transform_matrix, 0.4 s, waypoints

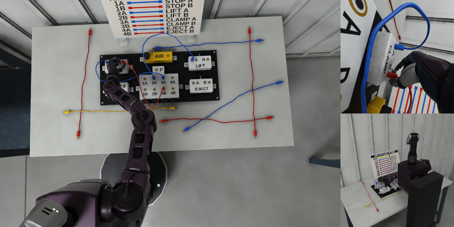R 650 -63 924, 56 -55 -62, 71 71 1, 14, tips 12 20 104, 13 58 106, 6 36 62, -8 34 55, -17 32 50. Base. Camera 255 -300 2113, 11 0 -99, -4 -100 -1
matrix: -0.432 0.706 0.562 0.650 0.441 0.709 -0.551 -0.063 -0.787 0.010 -0.617 0.924; gripper: 0.014; thumb: 0.012 0.020 0.104; index: 0.013 0.058 0.106; middle: 0.006 0.036 0.062; ring: -0.008 0.034 0.055; little: -0.017 0.032 0.050
base: 0.000 0.000 0.000

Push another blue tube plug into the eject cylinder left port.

matrix: -0.432 0.707 0.561 0.627 0.442 0.708 -0.551 -0.041 -0.786 0.010 -0.618 1.074; thumb: 0.012 0.021 0.104; little: -0.018 0.032 0.049
